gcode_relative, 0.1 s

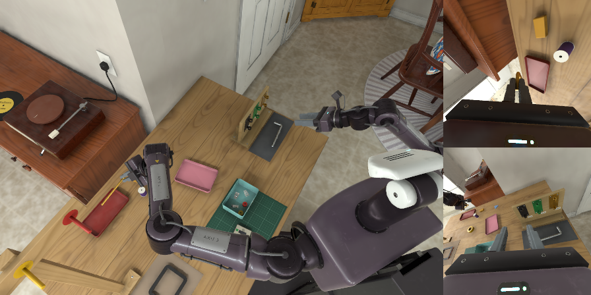R 471 -150 1035, 65 54 -53, 46 -84 -29, 40. L 617 535 885, 33 69 -65, -79 -17 -58, 7. Base. Camera 45 415 1932, 44 -23 -87, -45 -89 1

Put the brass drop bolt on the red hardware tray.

T2 G91 G1 X-0.5 Y19.9 Z-10.4 A1.2 B3.4 C-1.2 S0.0
